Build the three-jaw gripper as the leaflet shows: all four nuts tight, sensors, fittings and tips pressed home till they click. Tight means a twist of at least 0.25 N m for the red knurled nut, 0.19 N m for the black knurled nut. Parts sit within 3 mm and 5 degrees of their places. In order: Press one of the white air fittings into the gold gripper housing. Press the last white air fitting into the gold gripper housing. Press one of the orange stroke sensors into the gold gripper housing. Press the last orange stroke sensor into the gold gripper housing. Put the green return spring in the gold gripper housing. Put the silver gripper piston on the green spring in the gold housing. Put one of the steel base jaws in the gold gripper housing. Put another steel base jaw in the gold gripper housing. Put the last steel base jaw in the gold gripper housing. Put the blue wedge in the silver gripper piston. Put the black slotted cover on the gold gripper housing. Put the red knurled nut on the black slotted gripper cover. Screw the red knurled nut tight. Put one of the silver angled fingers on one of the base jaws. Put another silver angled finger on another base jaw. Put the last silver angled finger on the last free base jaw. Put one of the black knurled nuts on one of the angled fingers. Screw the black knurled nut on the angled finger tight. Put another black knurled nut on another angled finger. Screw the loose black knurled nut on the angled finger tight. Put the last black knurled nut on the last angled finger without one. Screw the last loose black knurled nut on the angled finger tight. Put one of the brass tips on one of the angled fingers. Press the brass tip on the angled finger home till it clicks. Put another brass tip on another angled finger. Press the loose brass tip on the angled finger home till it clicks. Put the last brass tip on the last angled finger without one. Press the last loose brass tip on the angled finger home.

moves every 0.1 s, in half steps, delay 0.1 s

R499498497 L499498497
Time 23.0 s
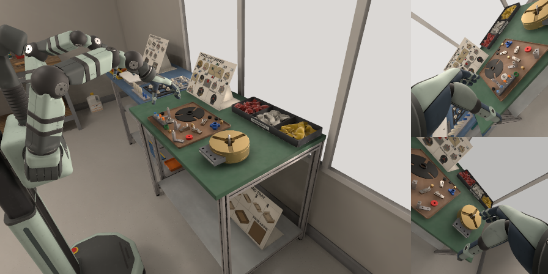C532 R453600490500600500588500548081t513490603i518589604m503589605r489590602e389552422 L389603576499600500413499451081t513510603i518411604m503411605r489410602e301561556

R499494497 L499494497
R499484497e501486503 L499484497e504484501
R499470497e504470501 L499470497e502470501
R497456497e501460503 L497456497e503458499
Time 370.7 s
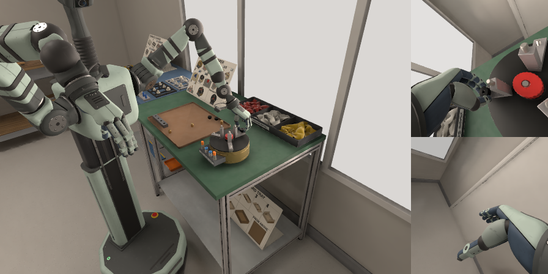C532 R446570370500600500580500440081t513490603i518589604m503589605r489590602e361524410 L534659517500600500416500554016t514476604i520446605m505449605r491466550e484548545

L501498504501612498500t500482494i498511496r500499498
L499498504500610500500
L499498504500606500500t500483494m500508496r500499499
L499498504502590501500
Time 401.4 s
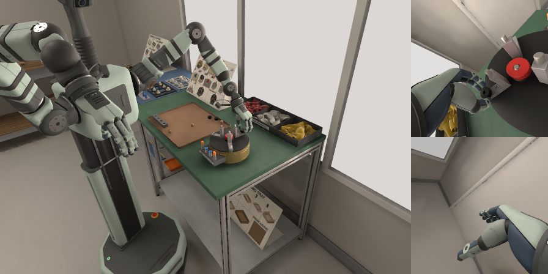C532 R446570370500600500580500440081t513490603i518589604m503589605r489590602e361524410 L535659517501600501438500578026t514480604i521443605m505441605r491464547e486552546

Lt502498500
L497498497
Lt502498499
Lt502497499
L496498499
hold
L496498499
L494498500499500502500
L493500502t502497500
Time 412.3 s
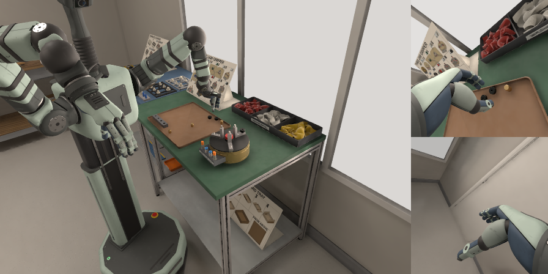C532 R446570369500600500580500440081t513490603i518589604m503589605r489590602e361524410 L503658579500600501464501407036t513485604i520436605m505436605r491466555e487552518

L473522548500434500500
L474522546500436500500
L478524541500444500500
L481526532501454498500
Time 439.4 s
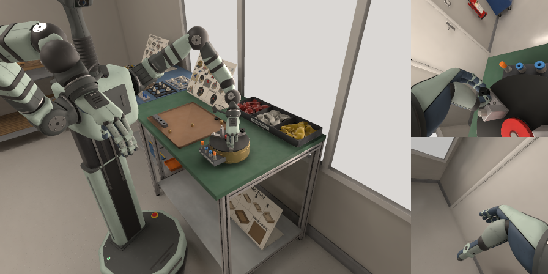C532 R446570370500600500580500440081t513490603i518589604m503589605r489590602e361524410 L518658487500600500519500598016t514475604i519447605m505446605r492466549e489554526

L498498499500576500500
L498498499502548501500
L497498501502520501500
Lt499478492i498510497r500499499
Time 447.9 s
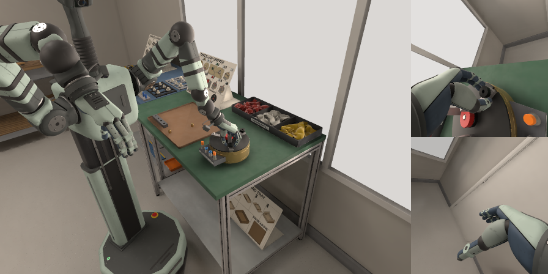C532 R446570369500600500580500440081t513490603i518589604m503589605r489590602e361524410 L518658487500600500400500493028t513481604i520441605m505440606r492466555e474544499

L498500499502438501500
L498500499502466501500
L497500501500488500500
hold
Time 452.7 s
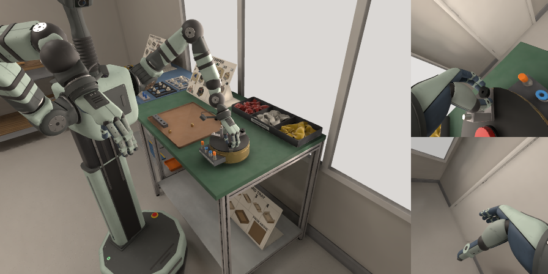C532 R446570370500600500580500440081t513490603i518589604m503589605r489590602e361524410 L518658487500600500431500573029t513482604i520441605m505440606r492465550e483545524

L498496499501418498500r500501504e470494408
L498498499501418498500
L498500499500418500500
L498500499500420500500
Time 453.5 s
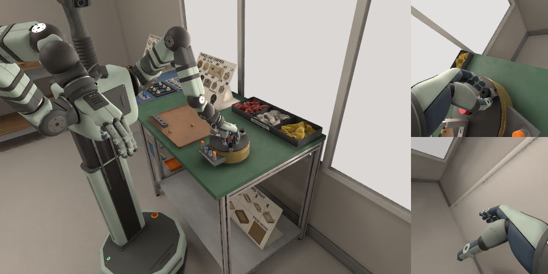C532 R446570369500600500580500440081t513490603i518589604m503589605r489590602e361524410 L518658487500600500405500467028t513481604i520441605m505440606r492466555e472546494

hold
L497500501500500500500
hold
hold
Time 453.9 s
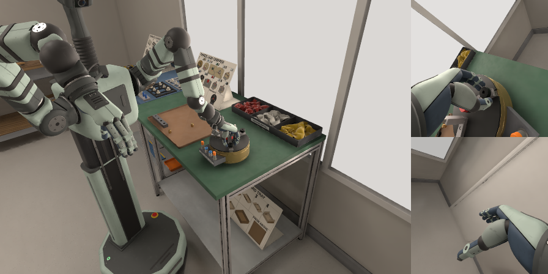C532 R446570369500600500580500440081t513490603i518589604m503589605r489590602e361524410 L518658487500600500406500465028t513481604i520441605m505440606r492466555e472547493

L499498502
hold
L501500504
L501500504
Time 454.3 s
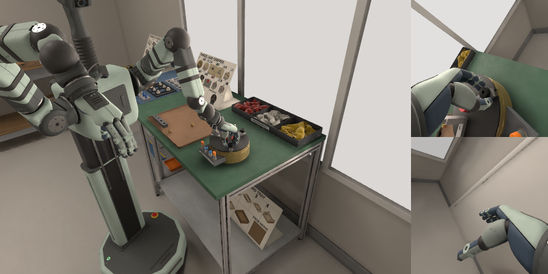C532 R446570369500600500580500440081t513490603i518589604m503589605r489590602e361524410 L518658487500600500406500465028t513481604i520441605m505440606r492466555e472547493

hold
hold
L498498499500504500500t499498500i500501500m500502500
L498498499501508498500t499495500i500504500m500506500
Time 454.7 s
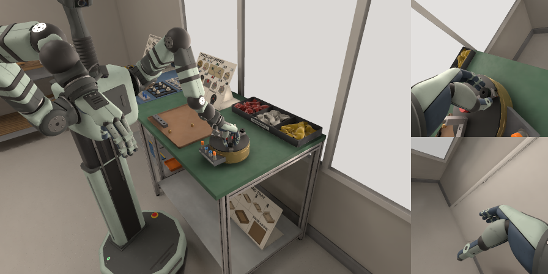C532 R446570369500600500580500440081t513490603i518589604m503589605r489590602e361524410 L518658487500600500406500465028t513481604i520441605m505440606r492466555e472547493

L497498501501516498500
L499500502500526500500t500495500i500504500m500506500
L499500502500544500500t500501500i500504500m500502499
L499500502500560500500t501495499i500502500m500503499
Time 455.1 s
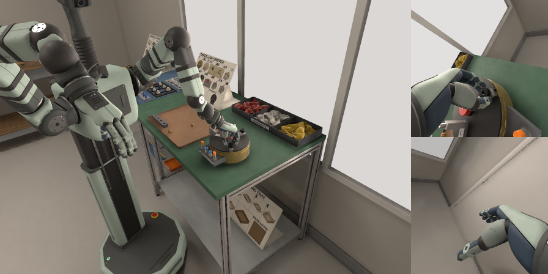C532 R446570369500600500580500440081t513490603i518589604m503589605r489590602e361524410 L518658487501600501402501481020t513477605i520445605m505446606r492466555e473545497

L499500504500572500500t501485495i499506498m500507497r500500498e521488556
L497500501499578502500t502475491i498510496m500511495
L497498501500582500500t501481493i499508497m500508496r500500497
L499498502500582500500t500483495m500508497
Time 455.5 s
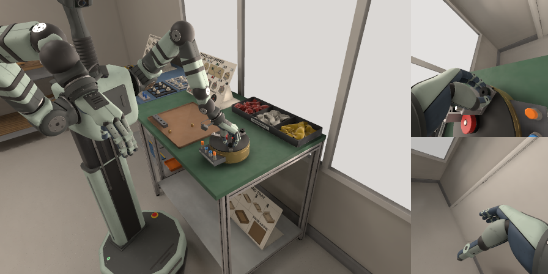C532 R446570369500600500580500440081t513490603i518589604m503589605r489590602e361524410 L518658487500600501406500534017t514475604i520445605m505447605r492466554e479543513

L499498502500584500500t500482494i499510497r500500498
L499498502500592500500t500480493i498511497m500510496r500500498
L497498501500602500500t501477491i498512496m499511495r500500498
L498498499500610500500r500500498
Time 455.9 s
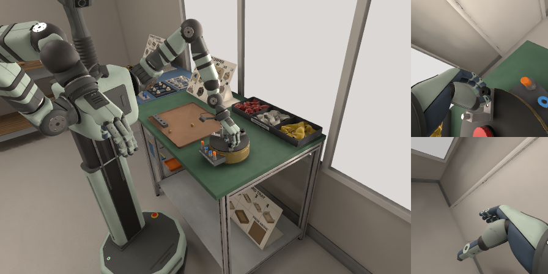C532 R446570370500600500580500440081t513490603i518589604m503589605r489590602e361524410 L518658487500600501447499585016t513475604i521445605m505447605r492466551e485548528

L498498499500612500500t501478491r500500498
L497498501500612500500r500500498
L497498501500612500500
L497498501502600501500
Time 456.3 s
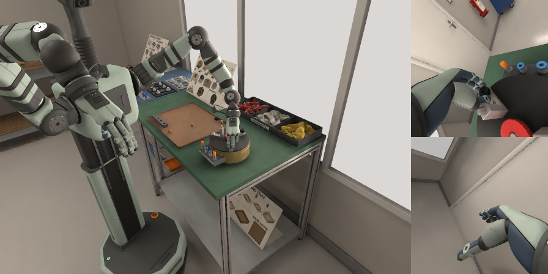C532 R446570369500600500580500440081t513490603i518589604m503589605r489590602e361524410 L518658487501600500527500596015t514474604i521445605m504447605r492466549e491557525

L497498501502578501500r500499499
L496498501500548500500
L496498501500520500500t499487495i498508497m501507497
Lt499487496i498508498r500499499
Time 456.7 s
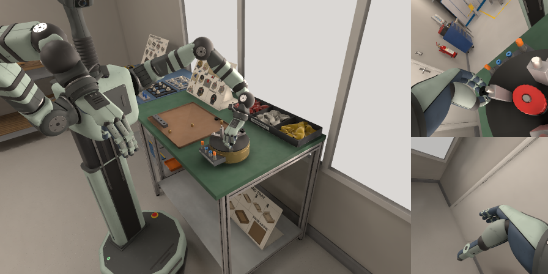C532 R446570369500600500580500440081t513490603i518589604m503589605r489590602e361524410 L518658487500600500569500573015t514474604i521445605m504447605r492466548e493562521

hold
Lt499485495r500499499
hold
hold
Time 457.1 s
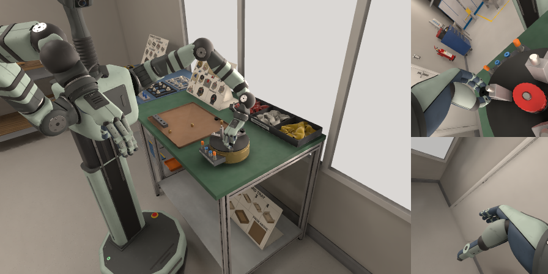C532 R446570369500600500580500440081t513490603i518589604m503589605r489590602e361524411 L518658487500600500570499571016t512475604i520446605m505447605r492465547e493563521

L496498501
hold
hold
Lt501485496
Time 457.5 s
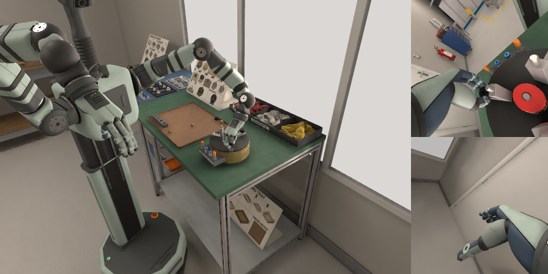C532 R446570369500600500580500440081t513490603i518589604m503589605r489590602e361524410 L518658487500600500570500571016t512475604i520446605m505447605r492464547e493563521

Lt500493498i499504499m500503499
L496498499500496500500t500500499i500499500m500500501
L498498499500488500500t500501500m500499500
L497498501500476500500i500499500m500499500
L497498501500456500500i500499500m500498499
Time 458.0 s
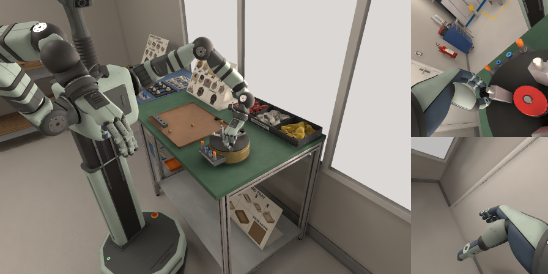C532 R446570369500600500580500440081t513490603i518589604m503589605r489590602e361524410 L518658487500600500565500576020t512478604i521444605m505446605r492464547e493562521

L497498501500436500500t500501500i500498500m500498500
L496498501500414500500t500503500i500497500m500496500
L496498501501398498500m500497500
L497498501501390498500t501502500
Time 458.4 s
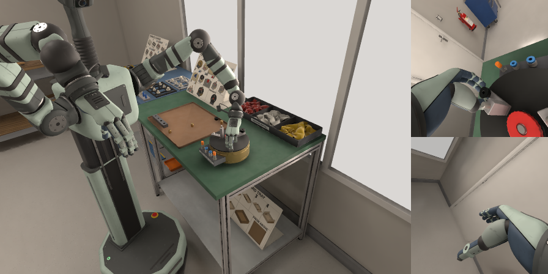C532 R446570370500600500580500440081t513490603i518589604m503589605r489590602e361524410 L518659487500600501516499599025t511480604i521442605m505443605r492464547e490555526

L497498501500392500500i500499500m500498500r500501503
L498498499500392500500t501500500r500501504
L500498500501396498500r500501506
L500498500499404497500r500501505e477480442
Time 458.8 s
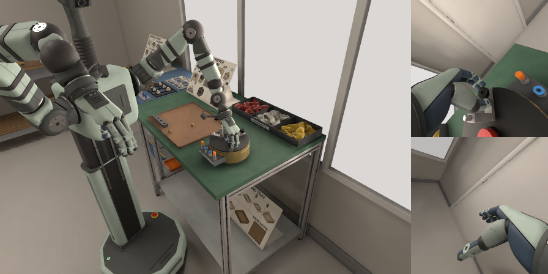C532 R446570370500600500580500440081t513490603i518589604m503589605r489590602e361524410 L517659487499600501431499573027t512481604i521441605m505441605r492465550e483545523

L498498499499412497500r500501504
L498498499501416498500i499500500r500500503
L498498499500418500500r500500502
L499498497500418500500
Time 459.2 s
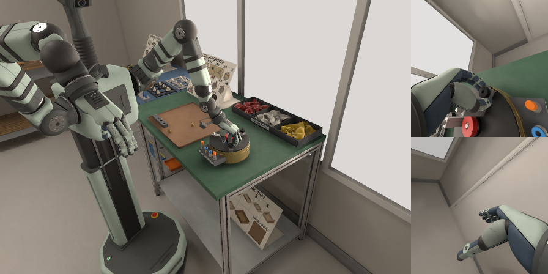C532 R446570369500600500580500440081t513490603i518589604m503589605r489590602e361524410 L517658487500600500403500525027t512481604i520441605m505440605r492466555e478543510

L500500500500420500500
L500500500501428498500
L499500502501448498500
L499498502500476500500
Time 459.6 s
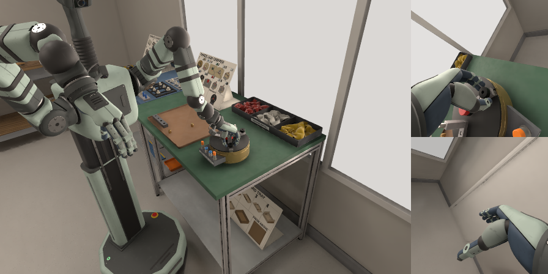C532 R446570369500600500580500440081t513490603i518589604m503589605r489590602e361524410 L518658487501600500405501470027t512481604i520441605m505440605r492466555e472546494

hold
hold
hold
hold
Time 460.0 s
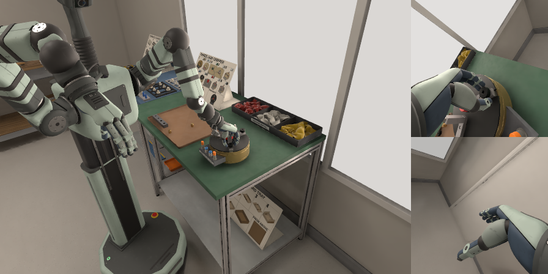C532 R446570369500600500580500440081t513490603i518589604m503589605r489590602e361524411 L518658487501600500406501465027t512481604i520441605m505440605r492466555e471547492

hold
L499502502
hold
L499500502
hold
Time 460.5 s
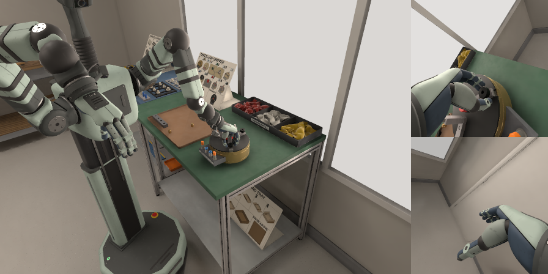C532 R446570369500600500580500440081t513490603i518589604m503589605r489590602e361524410 L518658487501600500406501465027t512481604i520441605m505440605r492466555e472547492

hold
L499498502500504500500t500497500i500503500m500503500
L499498502500508500500t500496500i500504500m500505500
L499498504500516500500t500496500i500504500
L499498504500526500500t500496500i500505500m500505500
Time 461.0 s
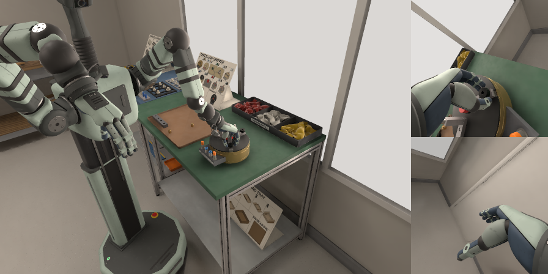C532 R446570369500600500580500440081t513490603i518589604m503589605r489590602e361524410 L518658487501600501405501469022t512478604i520444605m505444605r492466555e472546493

L499500504500544500500t500499500i501500500m501500500
L499500502500560500500t501491498i500504499m500504499r500500499
L499500502500572500500t502483495i499507498m500506497r500500497
L499500502498578499500t502479492i498511496m499509495e534492581
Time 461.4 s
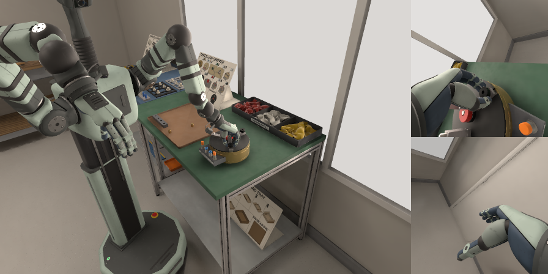C532 R446570369500600500580500440081t513490603i518589604m503589605r489590602e361524410 L518658487500600501400501498020t513477604i520445605m505445605r492466555e474544499

L499498502498582499500t502478491i498512496m500510495
L499498502500584500500r500500498
L501498503500584500500t501479492r500500498
L499498502500590500500r500500498
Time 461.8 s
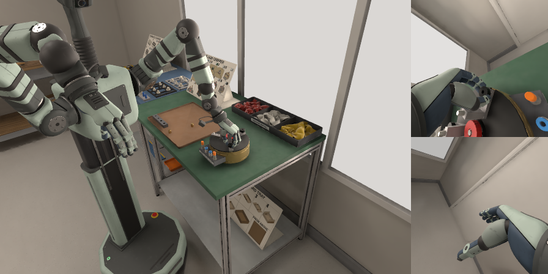C532 R446570369500600500580500440081t513490603i518589604m503589605r489590602e361524410 L518659487500600501416500555016t514475604i520445605m505447604r492466552e481544518

L498498499500602500500r500500498
L498498499500612500500
L498498499500614500500t500479492r500500498
L497498501500612500500
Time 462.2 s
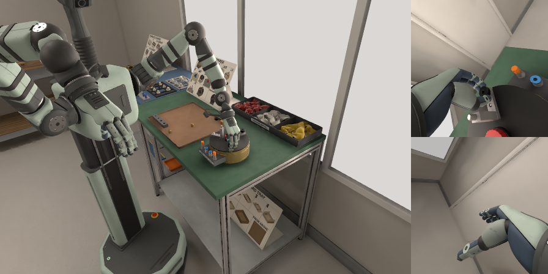C532 R446570370500600500580500440081t513490603i518589604m503589605r489590602e361524410 L518659487501600500486500599016t514475604i520445605m505446604r492466550e488552528

L497498501500612500500
L497498503501588503500m500508496r500499499
L497498503501552503500
L497498501500528500500t500482494i498510497m500507497
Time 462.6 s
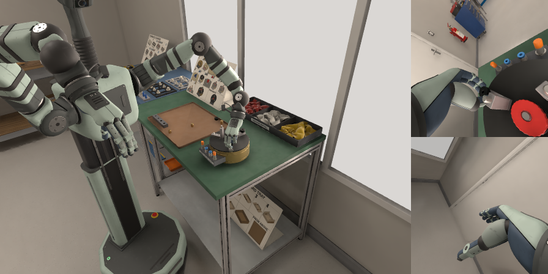C532 R446570369500600500580500440081t513490603i518589604m503589605r489590602e361524410 L518659487500600500550500587016t513475604i520445605m505447604r492466548e492559524

L497498501500520500500t499486495i498508497m500506498r500499499
L497498501500518500500
L497498501500520500500
L497498501500514500500r499499499
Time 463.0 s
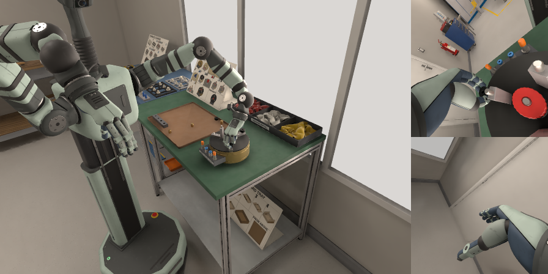C532 R446570370500600500580500440081t513490603i518589604m503589605r489590602e361524411 L518659487500600500565500576017t513475604i520445605m505446605r492465547e493562522

L498498499500506500500
hold
hold
hold
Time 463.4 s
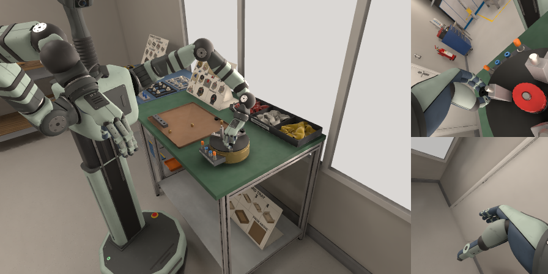C532 R446570369500600500580500440081t513490603i518589604m503589605r489590602e361524411 L518659487500600500570500571017t512475604i520445605m505446605r491464546e493563521

Lt501485495i499510497m500507497
Lt501484495
L496496501
hold
Lt501483494
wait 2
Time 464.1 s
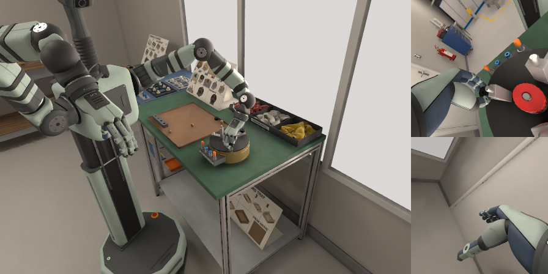C532 R446570369500600500580500440081t513490603i518589604m503589605r489590602e361524411 L518659487500600500570500572017t513475604i520445605m505446604r491464546e493563521

Lt501488496i499507498m500505498
L496496499501496498500t500497499i500502499m500502499
L496496499501488498500t500501500i500499500m500499500
L497496501500476500500
L497498501500456500500t500501500i500499500m500499500
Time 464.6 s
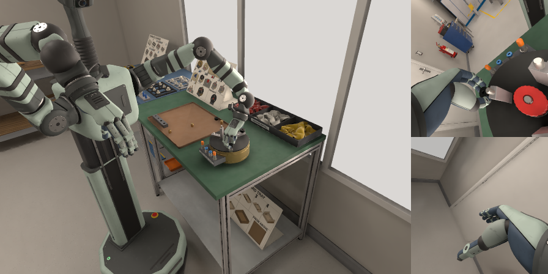C532 R446570369500600500580500440081t513490603i518589604m503589605r489590602e361524411 L518658487501600500565499576020t512477604i521444605m505445605r491464546e493562521

L497498501500434500500i500499500m500499500
L497498501500414500500t500502500i500497500m500498500
L497498501500398500500i500498500
L496498501500392500500t501501500i500499500
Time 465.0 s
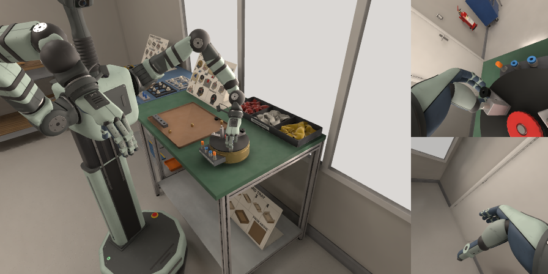C532 R446570370500600500580500440081t513490603i518589604m503589605r489590602e361524411 L518658487500600501505499600024t512479604i520442605m505443605r491464546e489553527

L497498501500390500500t501501500m500499500r500500501
L497500503500392500500m500499500
L497498501501394498500m500499500r500501503e478472459
L498498499501406498500t500501500i500499500m500498500r501502505e479480444
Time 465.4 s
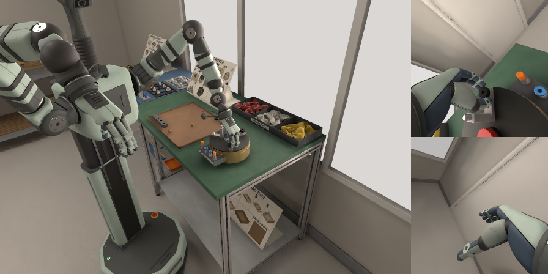C532 R446570370500600500580500440081t513490603i518589604m503589605r489590602e361524411 L517659487499600501438499578025t513479604i520442605m505442605r491464547e484547526

L501498498501414498500
L501498498501418498500r500501504e478498421
L499498497501416498500r500501503e480508422
L498498499500414500500
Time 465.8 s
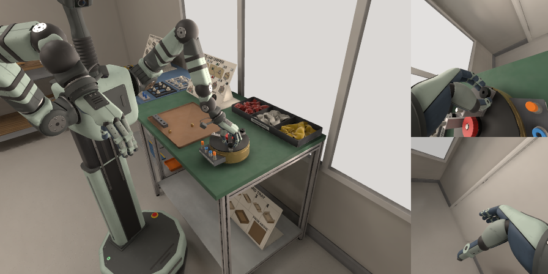C532 R446570369500600500580500440081t513490603i518589604m503589605r489590602e361524410 L518658487500600500403500524027t513480604i521441605m505441605r492466552e480543513

L499500502500420500500r500500502
L498500499500428500500
L498500499500450500500
Lt500501501r500500501
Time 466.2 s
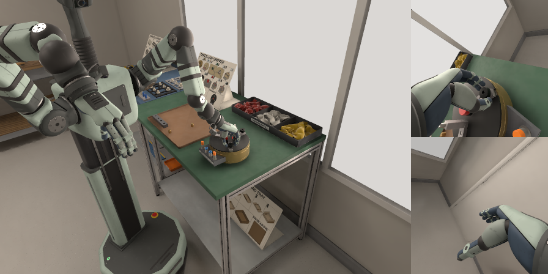C532 R446570369500600500580500440081t513490603i518589604m503589605r489590602e361524411 L518658487500600500405500469027t513480604i521441605m505440605r491466555e475546498

hold
L499498504500500500500
Lt500499500i499499501
L499500502500502500500t500495500i499502501m500503501
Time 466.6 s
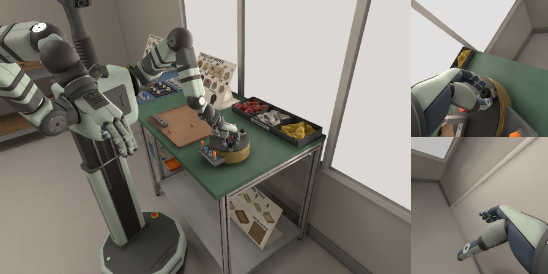C532 R446570369500600500580500440081t513490603i518589604m503589605r489590602e361524411 L518658487500600500407500464028t513481605i520441605m505440605r492466555e474547496

L499502504500506500500t500494500i500504501m500504501
L499502504500514500500t500494500i500506500m500504501
L499500502501522498500t500499500i500506500m500506500
L499498502501536498500t500496499i500503499m500502499
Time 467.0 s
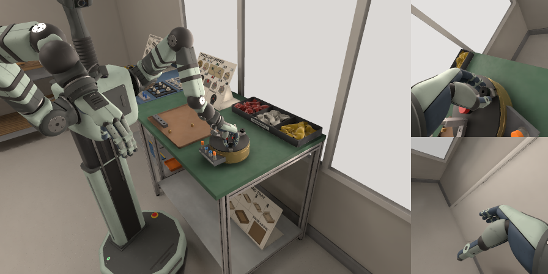C532 R446570369500600500580500440081t513490603i518589604m503589605r489590602e361524410 L518658487500600500404501472020t513477605i520444606m505444606r492466555e475547497

L499498504500552500500t501487496i499506498m500505497r500500498
L499500504499566502500t502479493i499509497m500507496e518486554
L499500502500576500500i498510497r500500497
L499498502500580500500t502477490i498513495m499509496
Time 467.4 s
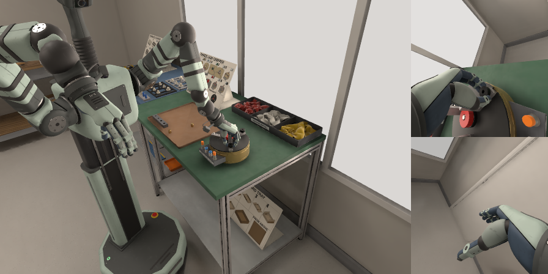C532 R446570369500600500580500440081t513490603i518589604m503589605r489590602e361524410 L518658487500600501401500513017t513475604i520445606m505447604r492466554e477544504

L499498502500582500500r500500498
L499498502498582499500t502476491i498515495m499510496r500500498
L499498502500586500500r500500498
L498498499500600500500
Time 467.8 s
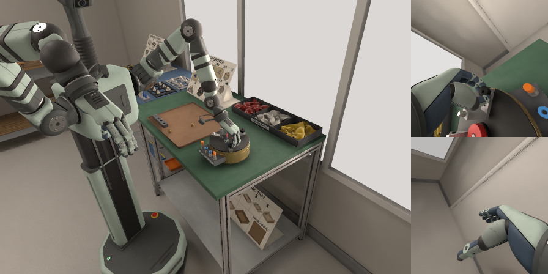C532 R446570370500600500580500440081t513490603i518589604m503589605r489590602e361524410 L518659487500600501433500574015t513474604i520445605m504447604r492466551e484546528

L498498499500608500500t501477491r500500498
L498498499500612500500t501478492i498514496m500508497r500499498
L497498501500612500500t501480492i498513496
L497498501500612500500t501481493m501507497r500499498
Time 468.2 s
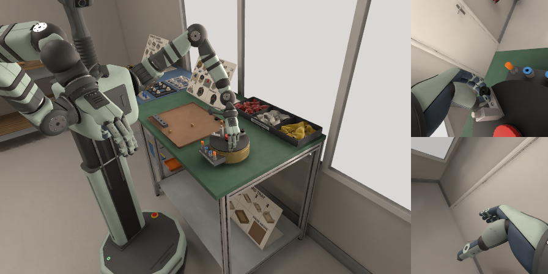C532 R446570370500600500580500440081t513490603i518589604m503589605r489590602e361524410 L518659487501600500498500600016t513474604i520445606m504447605r492465549e488551532

L496498501502604501500t501482493i499512496
L496498501502586501500t501482494m500506498r500499499
L496498501500560500500t501483494m500506498r500499499
L495498503500530500500i498511497
